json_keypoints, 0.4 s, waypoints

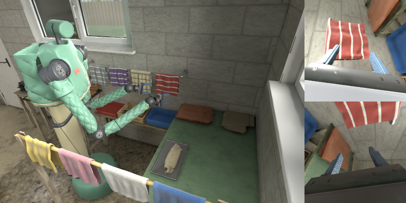R 860 112 1058, 74 63 -25, 19 16 97, 75. L 690 249 1097, 93 31 -22, -25 6 -97, 86. Base. Camera 828 -1395 1974, -6 85 -53, 100 4 -6
{"right": {"points": [772.1, 36.3, 1088.1, 851.4, 103.9, 1012.0, 869.6, 119.3, 1103.9]}, "left": {"points": [578.8, 212.6, 1123.1, 677.0, 252.4, 1045.7, 703.1, 246.2, 1148.1]}, "base": [0.0, 0.0, 0.000]}

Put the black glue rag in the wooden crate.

{"right": {"points": [735.1, -15.7, 1119.2, 817.3, 40.2, 1025.7, 845.0, 58.5, 1151.3]}, "left": {"points": [565.1, 193.4, 1151.3, 662.9, 222.8, 1060.9, 694.4, 218.8, 1186.8]}, "base": [-0.1, -0.1, -0.001]}
